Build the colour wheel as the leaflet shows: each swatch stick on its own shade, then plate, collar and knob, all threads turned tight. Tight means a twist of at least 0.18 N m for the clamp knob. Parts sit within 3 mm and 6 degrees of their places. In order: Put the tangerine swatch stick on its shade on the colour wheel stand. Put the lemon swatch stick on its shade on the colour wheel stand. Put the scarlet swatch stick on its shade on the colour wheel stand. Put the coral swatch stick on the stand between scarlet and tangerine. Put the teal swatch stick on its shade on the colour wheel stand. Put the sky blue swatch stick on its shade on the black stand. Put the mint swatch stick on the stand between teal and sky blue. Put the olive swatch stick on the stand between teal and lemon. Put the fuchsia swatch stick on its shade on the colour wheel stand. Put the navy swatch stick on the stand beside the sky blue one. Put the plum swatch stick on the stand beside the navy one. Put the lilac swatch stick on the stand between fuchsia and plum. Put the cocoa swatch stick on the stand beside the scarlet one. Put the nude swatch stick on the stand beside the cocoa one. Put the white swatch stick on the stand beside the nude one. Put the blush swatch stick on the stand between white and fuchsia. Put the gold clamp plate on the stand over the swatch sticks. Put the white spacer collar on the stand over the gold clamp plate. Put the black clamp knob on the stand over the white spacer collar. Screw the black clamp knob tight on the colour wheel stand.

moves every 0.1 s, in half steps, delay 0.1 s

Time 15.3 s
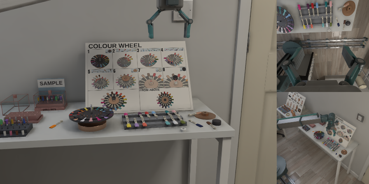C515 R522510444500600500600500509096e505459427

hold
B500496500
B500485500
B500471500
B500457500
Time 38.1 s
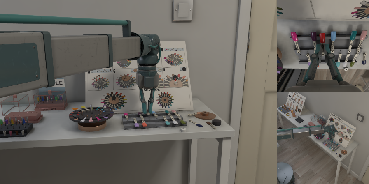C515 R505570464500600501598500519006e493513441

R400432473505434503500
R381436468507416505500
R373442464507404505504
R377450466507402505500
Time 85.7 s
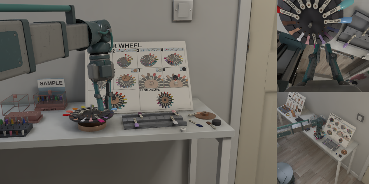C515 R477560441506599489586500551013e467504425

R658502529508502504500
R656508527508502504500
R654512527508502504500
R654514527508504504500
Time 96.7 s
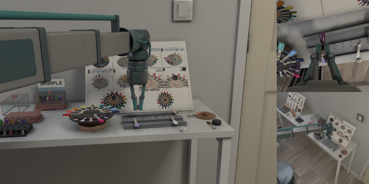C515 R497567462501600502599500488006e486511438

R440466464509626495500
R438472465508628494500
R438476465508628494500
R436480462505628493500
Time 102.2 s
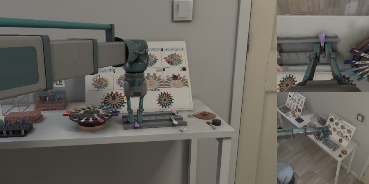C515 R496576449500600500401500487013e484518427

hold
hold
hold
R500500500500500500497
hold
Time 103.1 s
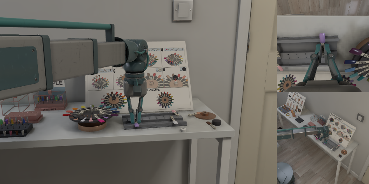C515 R496575449500600500401500487006e484517427

R481432495494468499500
R454424488490446498500
R427430480488426495500
R404450475486416493500
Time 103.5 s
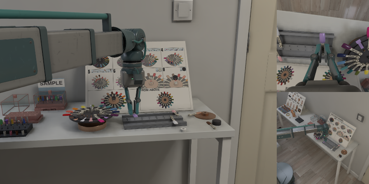C515 R493566448501600498404500472006e481510427

R398472473486414493500
R400494473488426492500
R411510477492440494500
R436522482495460497500
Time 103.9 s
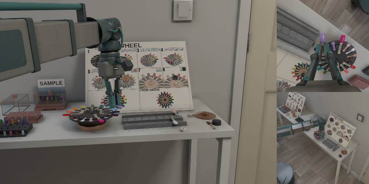C515 R477560444508599492427500432006e464505425

R464526491497478497500
R486522496
hold
hold
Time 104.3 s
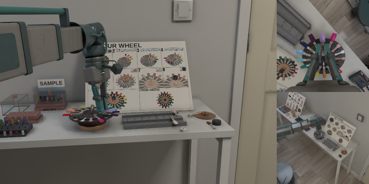C515 R469563442511599492440500420006e455508423

hold
hold
R500504500
R500508500
R500512500
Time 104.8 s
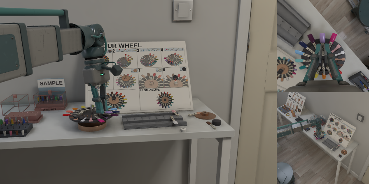C515 R469564442511599492440500420006e455509423

R500514500
hold
R500506500500500500507
hold
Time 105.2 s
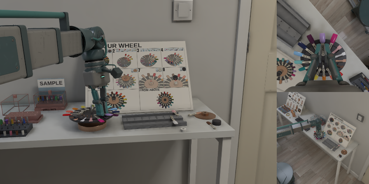C515 R469566442511599492440500420006e455510423

hold
hold
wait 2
R501488502
R508474501500496500500
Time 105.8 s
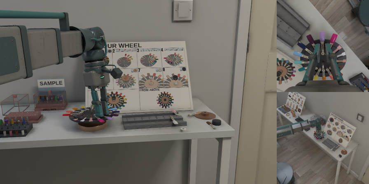C515 R469566442511599492440500420013e455510423

R534464501500482503500
R568462501501466504503
R608468502504440507500
R637480504505416509500
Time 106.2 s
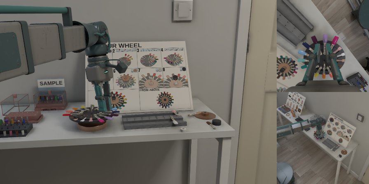C515 R476561442511599493450500414014e463505422

R653492504503394510500
R657500503502382512500
R649504502497378513500
R639508503497380513500
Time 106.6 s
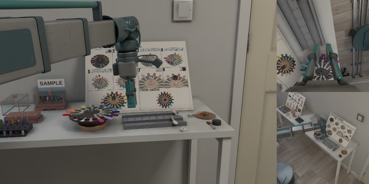C515 R500559443506600500505500400016e488504421

R631510502495382512500
R631512502493382511500
R638514501492378509500
R646516502489374509500
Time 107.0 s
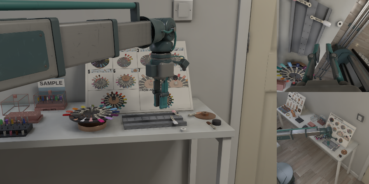C515 R522561443499600499566500425016e511505424

R653522501488378507500
R655528500488386504500
R642538500490406500500
R619544501492428499500
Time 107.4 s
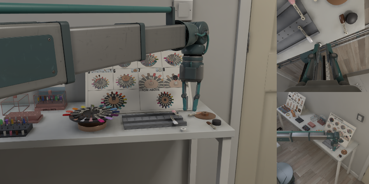C515 R547564443498600491598500482016e534509430

R580546499494454499500
R543540499497474500500
R517528496
R504516499
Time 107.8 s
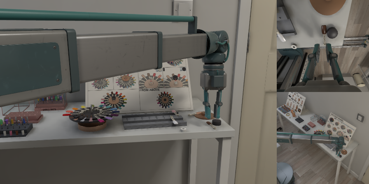C515 R559571443500599488600501509016e542515431

hold
hold
hold
hold
R502512499
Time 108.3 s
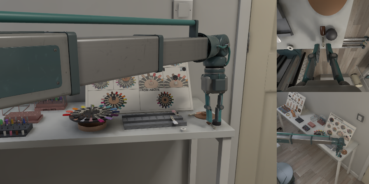C515 R560573443501599488600500510016e542516431

R503522497
R503530497
R502528496
R500522497
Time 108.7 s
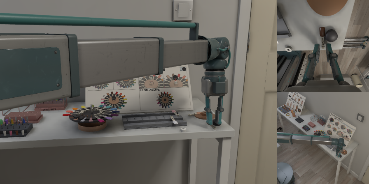C515 R560576442501599488600500509016e542519431

hold
hold
R500502500
R500502500500500500491
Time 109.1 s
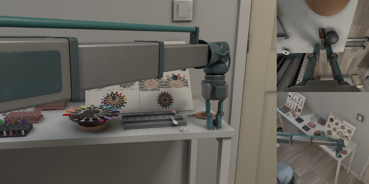C515 R560578442501599488600500509016e542521431

hold
hold
hold
hold
hold
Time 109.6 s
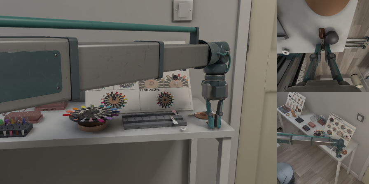C515 R560578442501599488600500509009e542521431

R500502500500500500497
hold
hold
R500490500
R497476503500498500500
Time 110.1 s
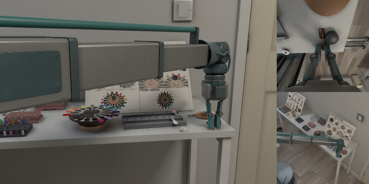C515 R560578442501599488600500509008e542521431

R478452502500490500500
R456436503500480500500
R419430502502466499500
R390434502503452500500
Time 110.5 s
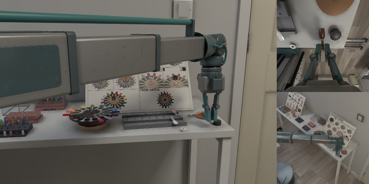C515 R554569443502599488598500519008e536513431

R366444501504438502500
R354452501504426502500
R346462502503418503500
R346468502503412503500
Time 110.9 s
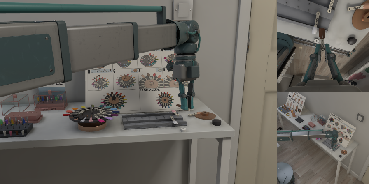C515 R535561443505600492587500549008e519507428

R349472502503410503500
R354476501504410505500
R359480501502412506500
R363484503502414506500
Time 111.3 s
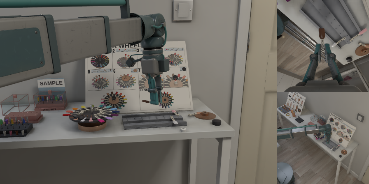C515 R507556443507600497547500588008e491502424

R359486501501414504500
R352486502501412504500
R344490501499412506500
R342494503499414506500
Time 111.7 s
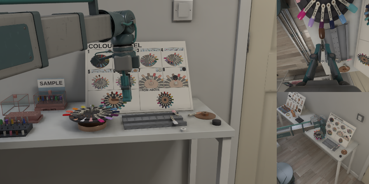C515 R486554444505600500505500600008e475500422

R344504501499422506500
R348512500499432506500
R368530499498446504500
R395544501500460503500
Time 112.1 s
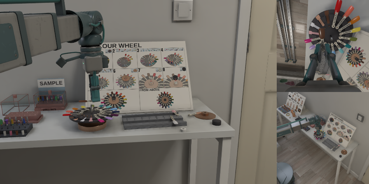C515 R458556445503600501459500591008e450501420

R435548499500474503500
R467542501
R489528499
hold
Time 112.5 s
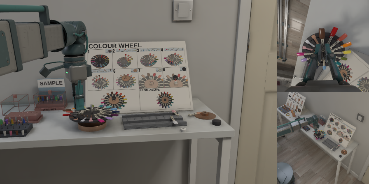C515 R450563445502600501449500586008e443507420

hold
hold
hold
R501504502
R501508502500502500500
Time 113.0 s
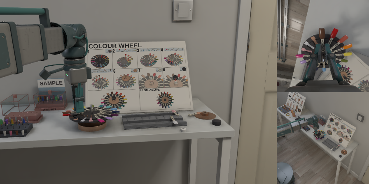C515 R450563445501600501449500586008e443508420

R501512502
R500512500
R500510500
R500506500500500500507
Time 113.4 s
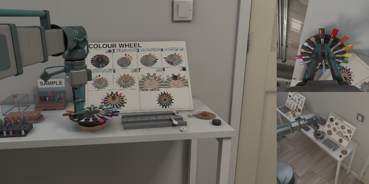C515 R450565445501600501450500587008e444509420

hold
R500502500
hold
hold
hold
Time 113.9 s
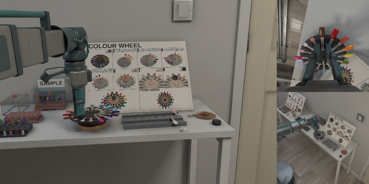C515 R450566445501600501450500587016e444510420

R500488500
R503474500
R517448505
R540432511500500500497
R579432524
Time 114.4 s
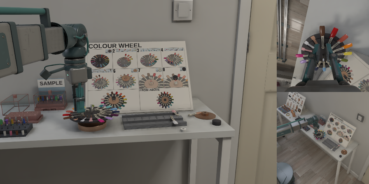C515 R452561445501600501450500587016e446504421

R613446531
R638466540
R649486541
R653500542500498500500
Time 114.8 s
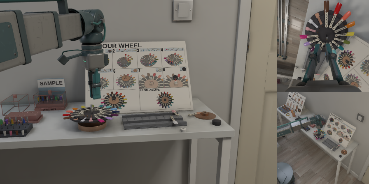C515 R470552450501600501450500587013e463498427

R655510544
R652518541
R649522541
R648526539498500501500
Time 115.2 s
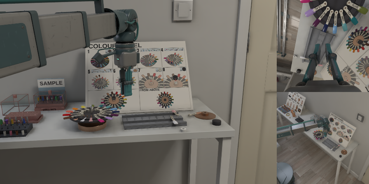C515 R495554457501600501449499586013e486500435

R649528541
R651530542
R652534544499498498500
R651540542
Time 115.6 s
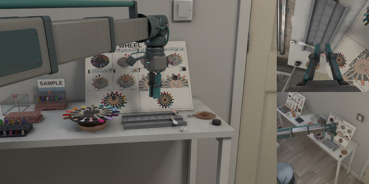C515 R519558463500600500449500586013e509504443

R648544539
R632550535
R609552529
R573552520
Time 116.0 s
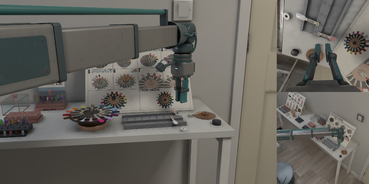C515 R542566469500600500448500586013e530510450

R540542511
R515528503
hold
hold
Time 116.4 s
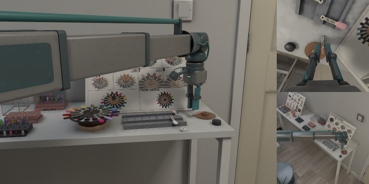C515 R549572471500600500448500586013e534515452

hold
hold
R498510501
R500522503
R500528503
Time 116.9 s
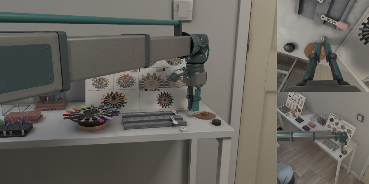C515 R549573471500600500448500586013e534517452

R501526502
R500518500
R500512500
hold
